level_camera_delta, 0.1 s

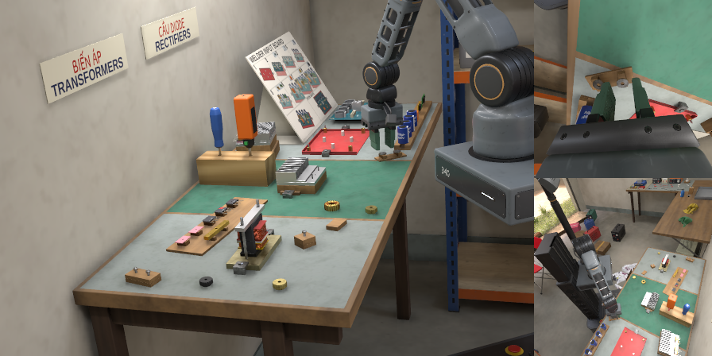R 242 599 1872, -3 100 4, -96 -2 -27, 29. Base. Camera 644, -4 33 94, 99 10 0

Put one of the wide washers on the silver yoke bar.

R500505501498500498500 B500500500
